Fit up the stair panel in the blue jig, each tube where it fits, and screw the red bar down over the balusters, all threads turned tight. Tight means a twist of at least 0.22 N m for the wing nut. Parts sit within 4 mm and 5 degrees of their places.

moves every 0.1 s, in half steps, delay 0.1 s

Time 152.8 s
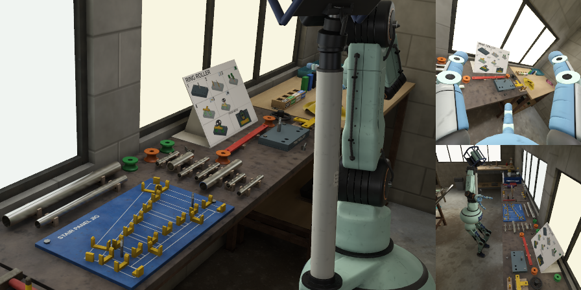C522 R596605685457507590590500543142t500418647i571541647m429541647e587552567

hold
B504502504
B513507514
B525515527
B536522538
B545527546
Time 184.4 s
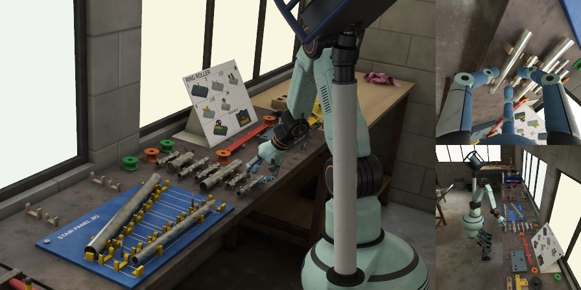C522 R546706689460588525424453544037t500473647i523513646m477513646e577575632

R485536508
R488526505
R494512504
hold
R500500500
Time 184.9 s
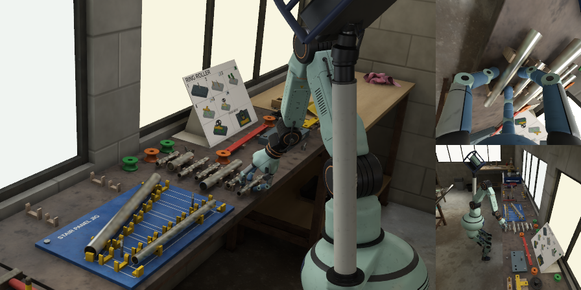C522 R542713691460588525424452544037t500473647i523513646m477513646e573580639

hold
Rt500506500i495497500m504497500
Rt500512500i490494500m510494500
hold
Rt500502498i497498498m503498498
Rt500505496i496496496m504496496
Rt500508495i494494495m506494495
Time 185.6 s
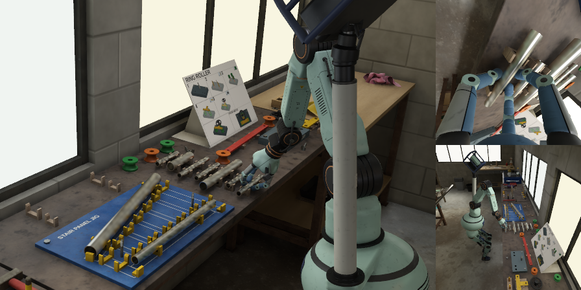C522 R542714691460588525424452544024t500479648i516511647m484511647e573580639

Ri495495497m505495497
Rt500510496i495495498m505495498
Ri496495498m503495498
hold
Ri497494498
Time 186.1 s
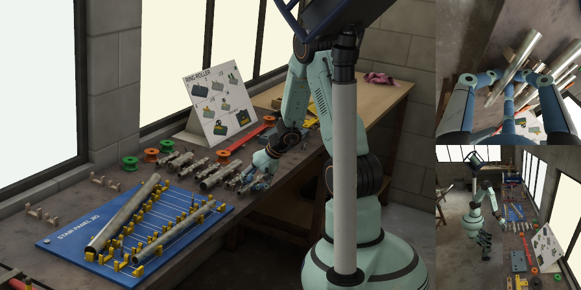C522 R542714691460588525424452544020t500479646i513510645m486509644e573580640

R500496500
R500480500i498494498m502494498
R500458500i494495497m506495497
R495436497503492504500
R486422493506480510500
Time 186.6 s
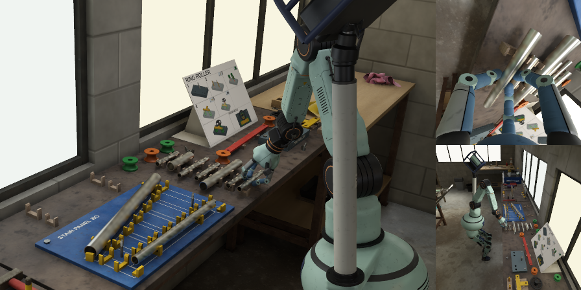C522 R542707691459588525424452543019t500479646i513509645m487509644e574578636

R470430485507474513500
R454446476508470515500
R442462473507468517500
R439474471506468519500
R438486473504468518500
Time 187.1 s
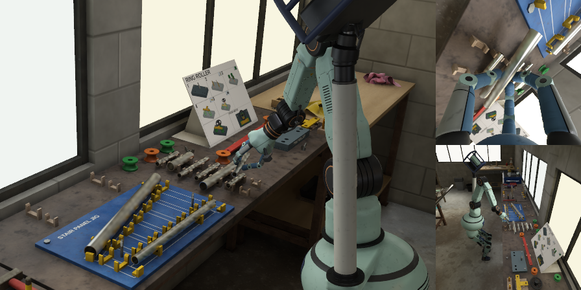C522 R531692685442580518422440519017t500479646i511509644m489509644e577572626

R436492472503468517500
R433496468503466515500
R435500469502464514500
R435500465499464511500
R436500463499464506500
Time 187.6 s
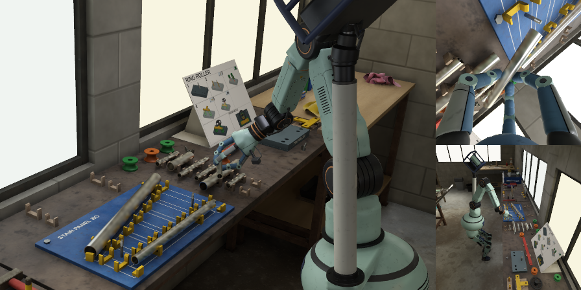C522 R513690677429571499429429494017t500479646i511509644m489509644e573575630

R438500459499464502500
R439500457501464498500
R440500454501464494500
R444498451502464492500
R449498447504464488500
